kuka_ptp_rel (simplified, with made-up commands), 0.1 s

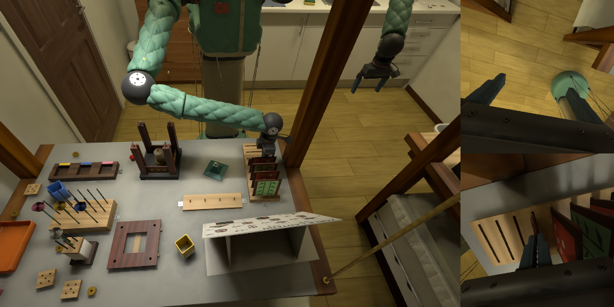R joints 73 18 -101 98 -110 77 -3, 673 104 85, 2 0 -100, 100 -5 2, 4. L joints 17 108 -39 126 91 -63 28, 479 598 283, 0 0 -100, 0 -100 0, 110. Torso joints 830. Base. Camera 1317 -161 937, -62 10 -78, 12 99 3

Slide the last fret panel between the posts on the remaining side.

R: PTP_REL {A1 1.36, A2 0.36, A3 0.67, A4 1.13, A5 1.60, A6 1.10, A7 0.51}
R: GRIP(0.0)
L: PTP_REL {A1 0.03, A2 0.06, A3 -0.03, A4 0.04, A5 0.03, A6 0.04, A7 -0.01}
